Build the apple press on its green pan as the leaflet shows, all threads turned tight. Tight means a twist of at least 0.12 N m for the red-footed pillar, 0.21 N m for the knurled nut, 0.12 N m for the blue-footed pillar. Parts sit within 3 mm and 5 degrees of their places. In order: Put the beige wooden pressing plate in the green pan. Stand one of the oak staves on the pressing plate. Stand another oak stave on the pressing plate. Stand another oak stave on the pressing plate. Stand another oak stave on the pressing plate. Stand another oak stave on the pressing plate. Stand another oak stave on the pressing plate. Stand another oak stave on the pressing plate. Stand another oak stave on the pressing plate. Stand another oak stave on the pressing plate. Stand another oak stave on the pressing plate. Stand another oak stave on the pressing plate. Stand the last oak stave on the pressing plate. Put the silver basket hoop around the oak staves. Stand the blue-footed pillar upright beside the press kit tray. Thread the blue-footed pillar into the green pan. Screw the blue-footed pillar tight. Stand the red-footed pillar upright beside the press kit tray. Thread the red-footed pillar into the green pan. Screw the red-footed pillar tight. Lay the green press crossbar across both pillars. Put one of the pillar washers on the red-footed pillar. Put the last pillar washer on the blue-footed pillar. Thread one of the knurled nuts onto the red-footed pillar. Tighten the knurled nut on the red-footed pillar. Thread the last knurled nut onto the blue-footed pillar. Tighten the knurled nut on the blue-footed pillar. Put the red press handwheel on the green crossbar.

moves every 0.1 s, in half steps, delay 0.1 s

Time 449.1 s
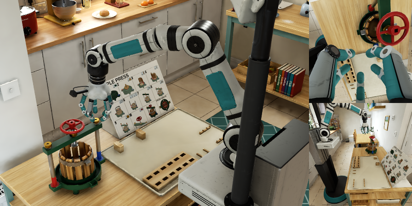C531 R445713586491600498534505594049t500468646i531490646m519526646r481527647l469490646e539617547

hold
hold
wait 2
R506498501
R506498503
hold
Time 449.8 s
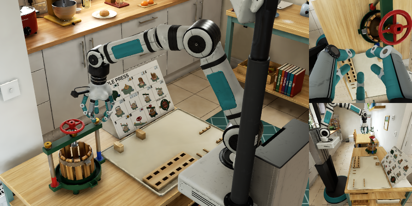C531 R446713585491600498534505594049t500468646i531490646m519526646r481527647l469490646e540617547

hold
hold
hold
hold
hold
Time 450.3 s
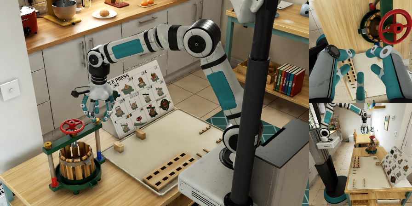C531 R446713586491600498534505594049t500468646i531490646m519526646r481527647l469490646e540617547

hold
hold
hold
hold
hold
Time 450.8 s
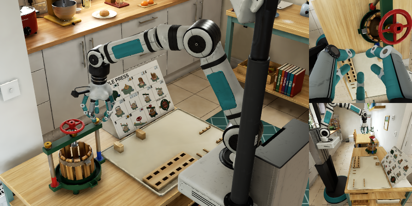C531 R446713586491600498534505594049t500468646i531490646m519526646r481527647l469490646e540617547

done
